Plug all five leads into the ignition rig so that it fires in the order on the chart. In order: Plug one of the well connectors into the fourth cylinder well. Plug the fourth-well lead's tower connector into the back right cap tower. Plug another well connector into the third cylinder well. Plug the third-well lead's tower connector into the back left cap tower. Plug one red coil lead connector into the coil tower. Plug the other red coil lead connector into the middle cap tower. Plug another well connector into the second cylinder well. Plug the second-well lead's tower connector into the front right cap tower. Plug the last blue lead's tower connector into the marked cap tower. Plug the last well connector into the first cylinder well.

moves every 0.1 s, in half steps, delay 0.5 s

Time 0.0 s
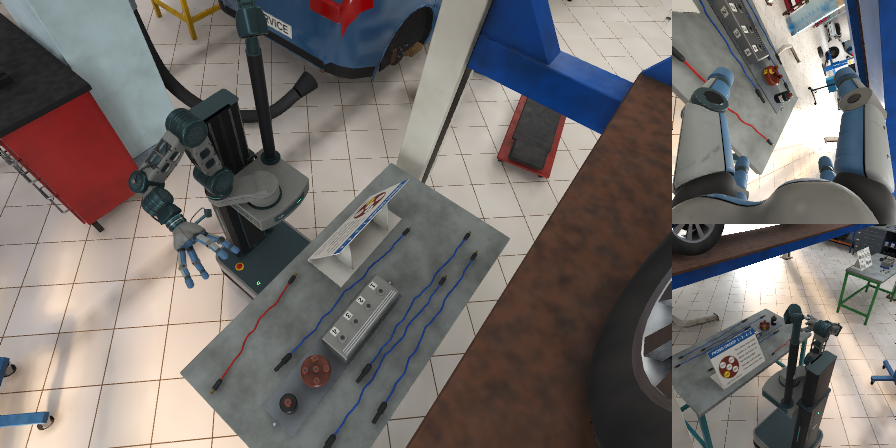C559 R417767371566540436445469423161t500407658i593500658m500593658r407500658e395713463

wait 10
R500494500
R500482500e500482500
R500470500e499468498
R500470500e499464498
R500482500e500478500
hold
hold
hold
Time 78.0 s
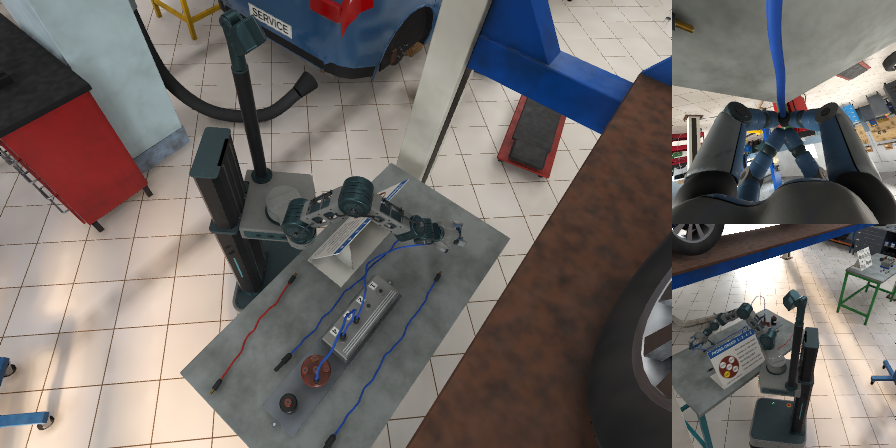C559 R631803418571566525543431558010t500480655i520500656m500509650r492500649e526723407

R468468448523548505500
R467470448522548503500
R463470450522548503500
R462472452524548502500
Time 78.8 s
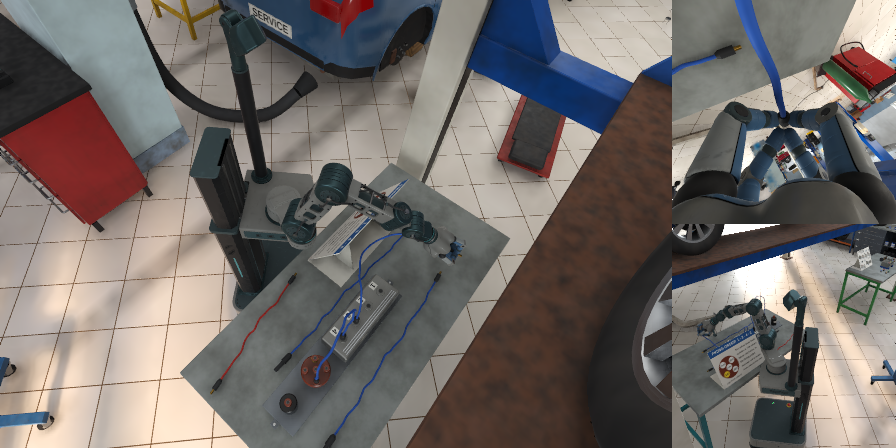C559 R618788394572569497569428492010t500480655i520500656m500509650r492500649e509712410

R453476457523548494500t500521488i464500473
R450476456523548492500
R450478461523546492500
R449478463524546489500
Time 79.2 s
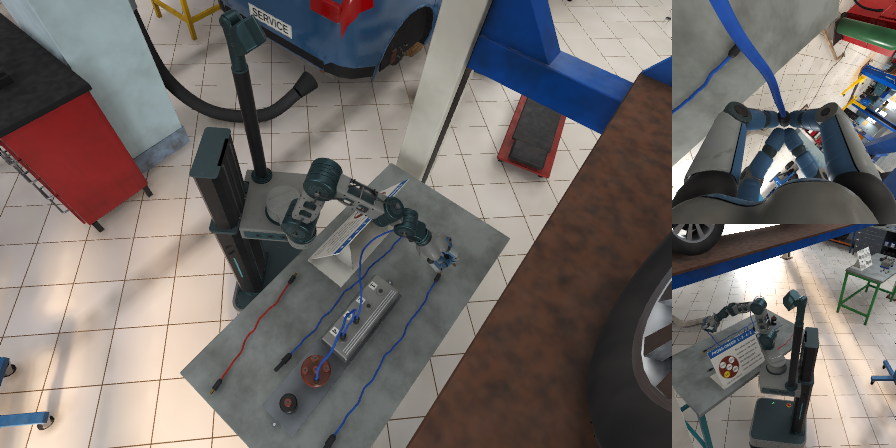C559 R610782383570570484558432456010t500480655i520500656m500509650r492500649e501709412

R446478462524548489500
R445478465523548487500
R444480469523546487500
R442480468522546486500
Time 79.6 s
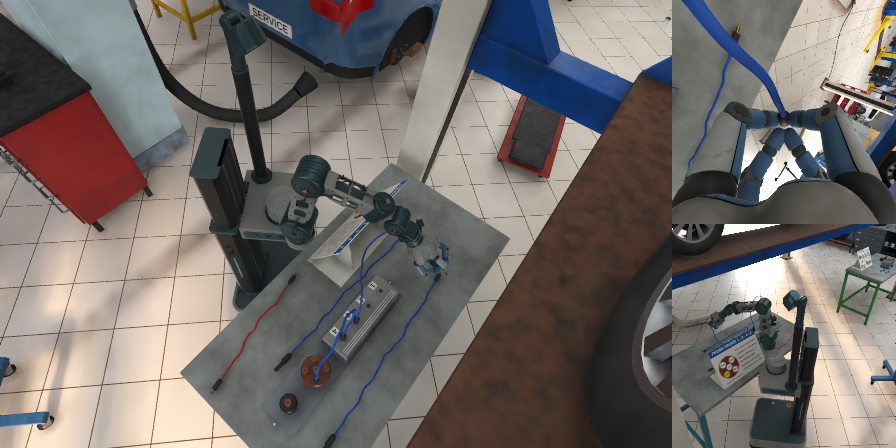C559 R599777374566570472534439428010t500480655i520500656m500509650r492500649e493708413

R441482470522546486500
R439482473522546486500
R439482473522544484500
R437482474521544482500
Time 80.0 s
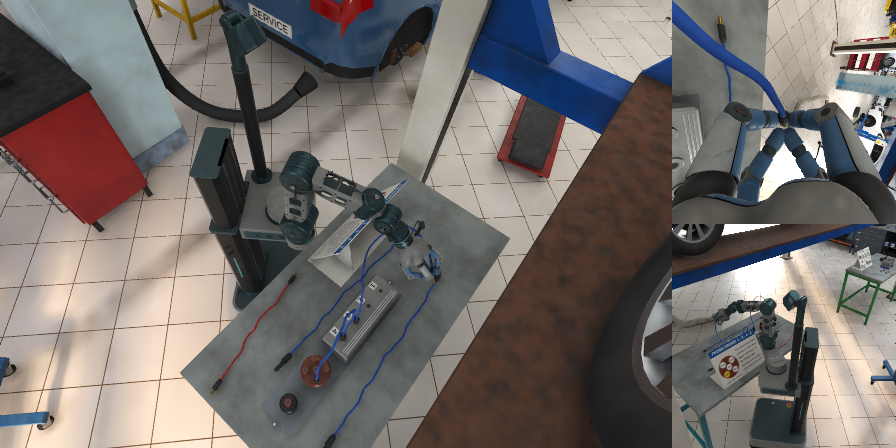C559 R588772366561570463501452412010t500480655i520500656m500509650r492500649e485707415

R436482474521546482500
R434484477522544484500
R432484477521544482500e461506510
R431486480521544482500
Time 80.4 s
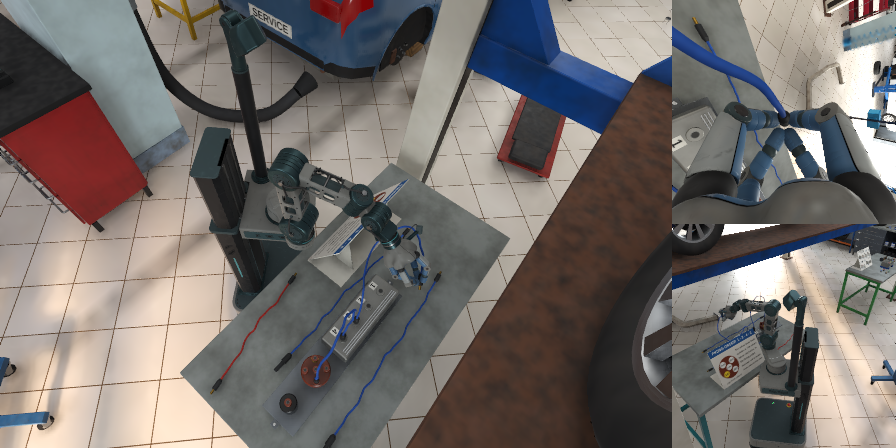C559 R575768360555570455467469411010t500480655i520500656m500509650r492500649e476707418

R429488481520544480500i463499472
R432488482519544481500
R429490481519544481500
R428492483519544481500
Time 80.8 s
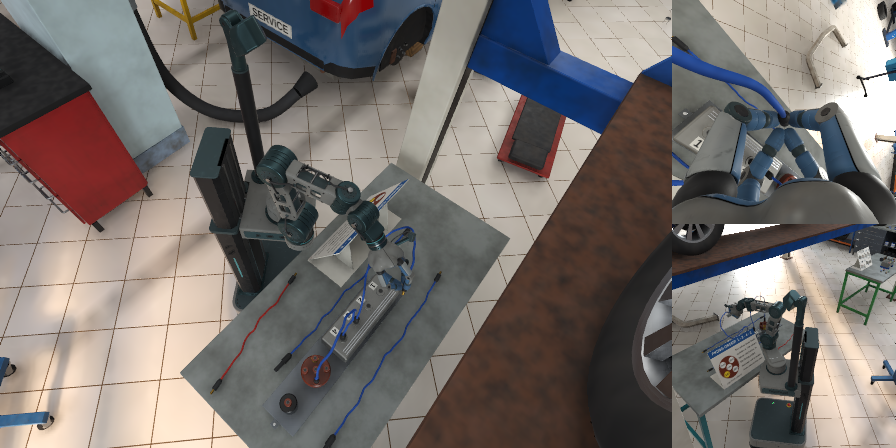C559 R560765354549571449436489424010t500480655i520500656m500509650r492500649e468708422

R426492484519544481500
R426496484518542479500
R431498484516540479500
R454498491510526488500e482506509
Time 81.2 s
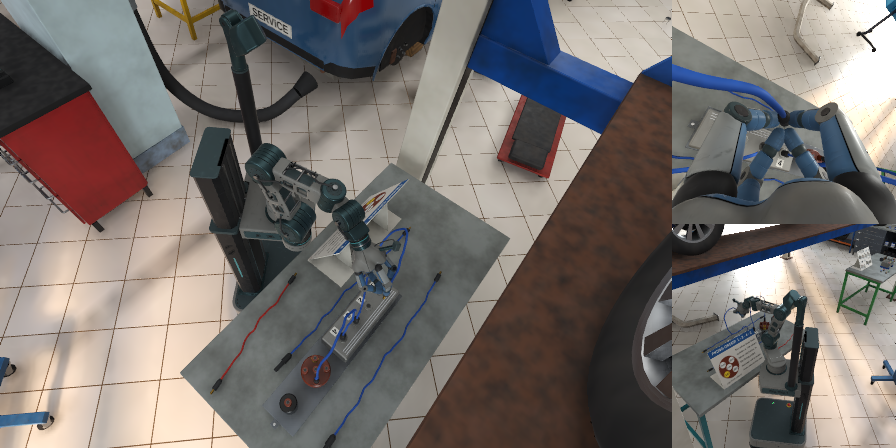C559 R545762350542572445415510448010t500480655i519500656m500509650r492500649e460710425

hold
hold
hold
R500500500
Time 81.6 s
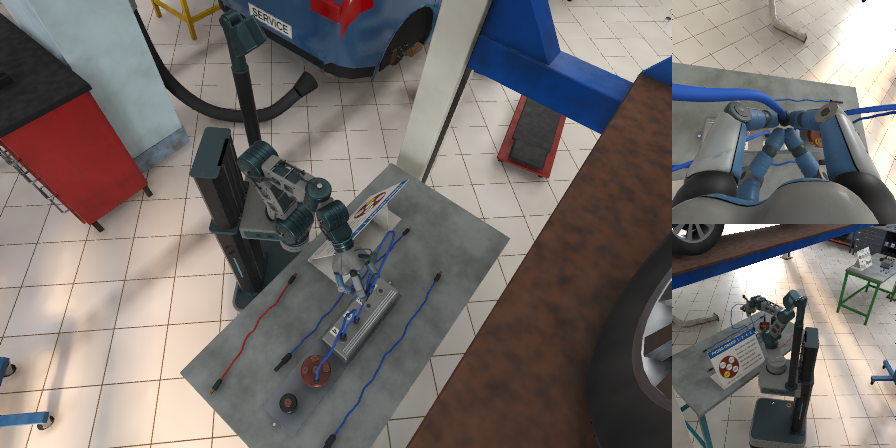C559 R529761346536573442407529479010t500480655i519500656m500509650r492500649e453712430

hold
hold
hold
hold
